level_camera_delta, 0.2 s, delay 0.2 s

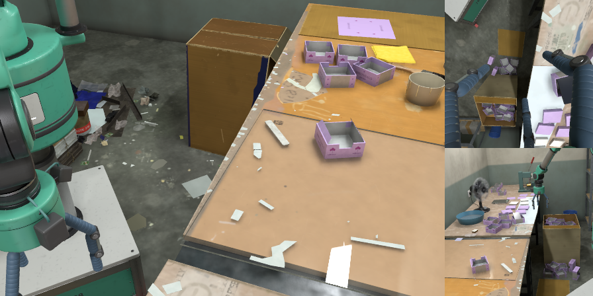R -266 566 394, 0 100 0, 90 0 44, 128. Camera 1483, 0 60 80, 100 0 0

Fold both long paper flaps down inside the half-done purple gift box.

R547503542500499500484
